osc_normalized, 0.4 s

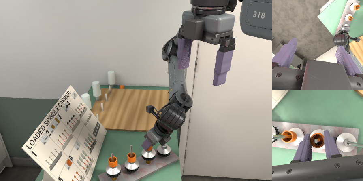R 346 -256 116, 12 -49 -86, -97 -23 0, 30. L 392 -3 538, 0 0 -100, 0 -100 0, 94. Base. Camera 757 310 738, -47 -74 -47, -84 54 -1

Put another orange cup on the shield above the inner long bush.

[0.001, 0.001, -0.011, 0.000, 0.000, 0.000, -0.03, 0.000, 0.000, 0.000, 0.000, 0.000, 0.000, -1.00, 0.000, 0.000, 0.000]
